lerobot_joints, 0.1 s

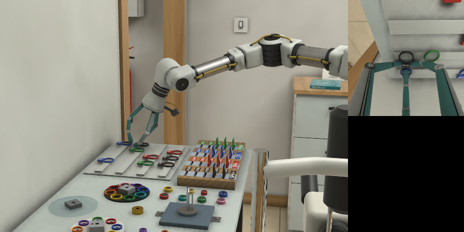R joints 102 36 -111 75 82 -54 -18, 842 -262 22, 44 2 -90, 40 89 22, 23, tips 0 -19 199, 15 11 199, -13 8 198. Torso joints 290. Base. Camera 244 1353 542, 26 -93 -24, -96 -27 0
{"j1.pos": 101.6, "j2.pos": 35.6, "j3.pos": -111.0, "j4.pos": 75.2, "j5.pos": 81.9, "j6.pos": -54.5, "j7.pos": -17.9, "grip.pos": 13, "thumb_x.pos": 0.0, "thumb_y.pos": -19.5, "thumb_z.pos": 199.1, "index_x.pos": 15.2, "index_y.pos": 10.5, "index_z.pos": 199.0, "middle_x.pos": -13.0, "middle_y.pos": 7.6, "middle_z.pos": 198.4, "t1.pos": 290.1, "forward.pos": 0.0, "left.pos": 0.0, "turn_left.pos": 0.0}

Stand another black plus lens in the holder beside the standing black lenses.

{"j1.pos": 102.8, "j2.pos": 37.7, "j3.pos": -111.2, "j4.pos": 79.5, "j5.pos": 78.4, "j6.pos": -53.4, "j7.pos": -14.3, "grip.pos": 4, "thumb_x.pos": 0.0, "thumb_y.pos": -15.9, "thumb_z.pos": 198.3, "index_x.pos": 11.5, "index_y.pos": 6.2, "index_z.pos": 197.6, "middle_x.pos": -11.9, "middle_y.pos": 6.4, "middle_z.pos": 198.1, "t1.pos": 290.1, "forward.pos": 0.1, "left.pos": 0.1, "turn_left.pos": 0.0}
